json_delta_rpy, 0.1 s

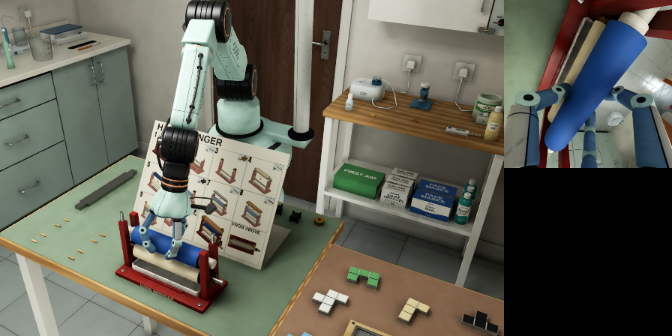R 597 167 104, 31 -1 -95, 95 0 31, 46, tips 0 -36 146, 22 17 144, -22 17 145. Base. Camera 1256 749 816, -76 -41 -50, -48 88 1

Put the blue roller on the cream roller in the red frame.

{"arm": {"grip": 0.50, "thumb": {"thumb_x": 0.0, "thumb_y": -1.6, "thumb_z": 0.0}, "index": {"index_x": 2.1, "index_y": 0.5, "index_z": 0.2}, "middle": {"middle_x": -2.0, "middle_y": 0.5, "middle_z": 0.2}}}
